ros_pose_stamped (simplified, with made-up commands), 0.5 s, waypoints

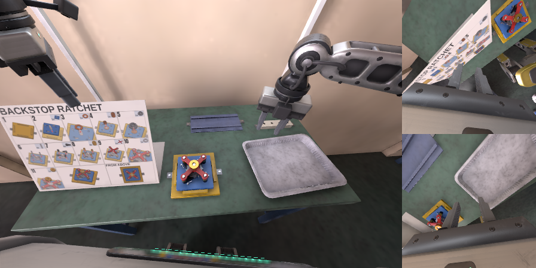R 416 -186 192, 0 0 -100, -33 -95 0, 42. L 345 304 332, 0 0 -100, -73 -68 -1, 30. Base. Head 4 50. Camera 117 5 502, 64 4 -77, 7 -100 0
right_pose: {position: {x: 0.4157, y: -0.1860, z: 0.1917}, orientation: {x: 0.986, y: -0.165, z: 0.001, w: 0.001}}
right_gripper: {position: 0.0419}
left_pose: {position: {x: 0.3452, y: 0.3039, z: 0.3320}, orientation: {x: -0.917, y: 0.399, z: -0.001, w: 0.002}}
left_gripper: {position: 0.0296}
base: {forward: 0.0000, left: 0.0000, turn_left: 0.000}
head: {pan: 0.068, tilt: 0.872}

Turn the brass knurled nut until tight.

finished: true
